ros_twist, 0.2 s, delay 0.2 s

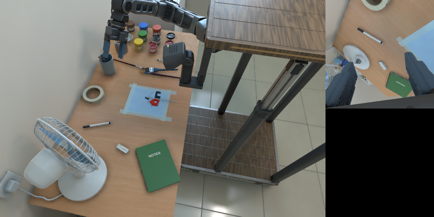R 779 113 257, 14 57 -81, -56 -63 -54, 74. Camera 415 809 951, 9 -54 -84, -98 -19 1

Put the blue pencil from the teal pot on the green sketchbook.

twist: {linear: {x: 0.072, y: -0.105, z: -0.037}, angular: {x: 0.14, y: 0.31, z: -0.64}}
gripper: {position: 0.070}
